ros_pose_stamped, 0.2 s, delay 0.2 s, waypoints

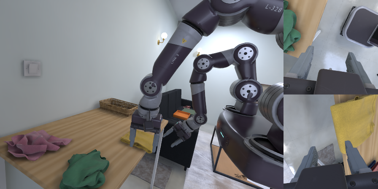R 348 -187 72, 60 0 -80, 80 0 60, 60. L 392 146 194, 3 -14 -99, -98 -22 0, 70. Base. Camera 253 571 463, 37 -91 -19, -91 -40 14
right_pose: {position: {x: 0.3483, y: -0.1867, z: 0.0724}, orientation: {x: 0.672, y: 0.669, z: 0.224, w: 0.223}}
right_gripper: {position: 0.0598}
left_pose: {position: {x: 0.3922, y: 0.1458, z: 0.1943}, orientation: {x: 0.779, y: -0.623, z: 0.055, w: 0.044}}
left_gripper: {position: 0.0704}
base: {forward: 0.0000, left: 0.0000, turn_left: 0.000}

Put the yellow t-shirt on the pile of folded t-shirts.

right_pose: {position: {x: 0.3624, y: -0.1877, z: 0.0510}, orientation: {x: 0.631, y: 0.629, z: 0.321, w: 0.322}}
left_pose: {position: {x: 0.3920, y: 0.1460, z: 0.1944}, orientation: {x: 0.779, y: -0.623, z: 0.055, w: 0.044}}
base: {forward: -0.0003, left: 0.0004, turn_left: 0.000}
